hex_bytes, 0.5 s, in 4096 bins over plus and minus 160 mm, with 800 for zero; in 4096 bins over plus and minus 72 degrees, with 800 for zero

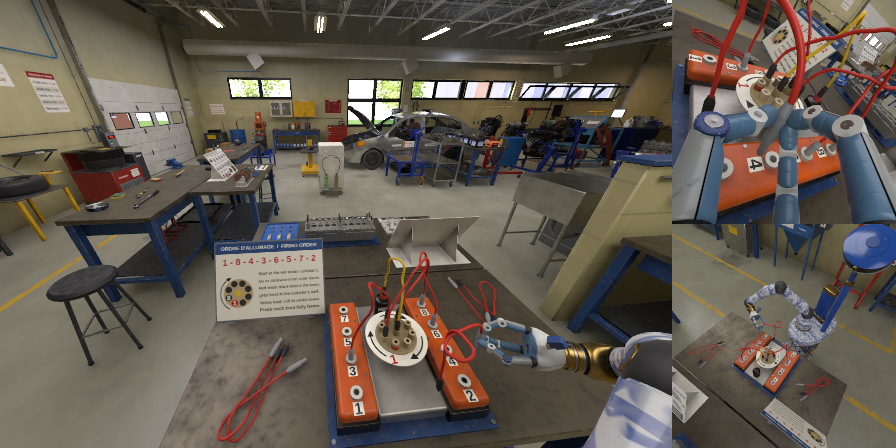R 368 512 370, -91 17 39, 40 2 92, 6, tips 0 -15 145, 8 6 142, -3 7 141. Base. Camera 753, 0 46 89, 100 0 0

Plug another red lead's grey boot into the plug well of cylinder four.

5CF7EC96F86F8037E3F2E800800800800800800800800800800800800
